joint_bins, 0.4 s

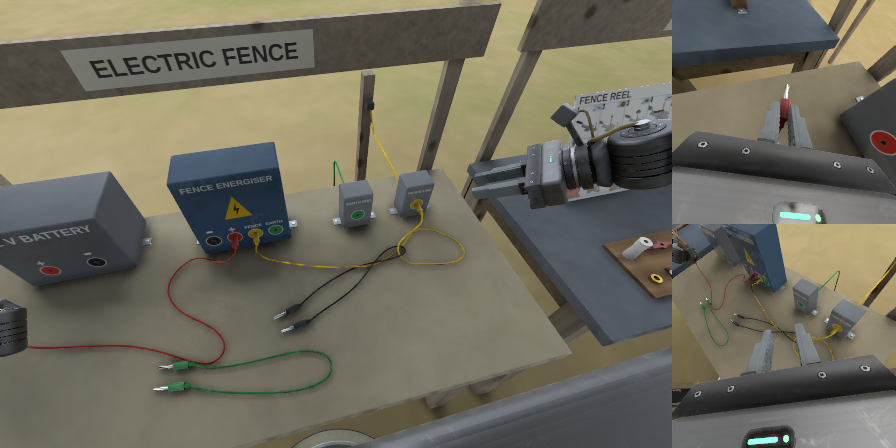R joints 26 94 -32 125 -30 15 -102, 457 -372 299, 51 64 -57, 79 -62 0, 30. L joints 41 63 -68 91 -30 -74 -41, 534 623 62, 43 72 -54, 86 -51 0, 12. Torso joints 838. Base. Camera 124 -19 680, 62 -16 -77, -25 -97 0

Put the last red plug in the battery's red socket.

128 128 128 128 128 128 128 71 158 155 68 155 205 167 62 1 128 128 128 128
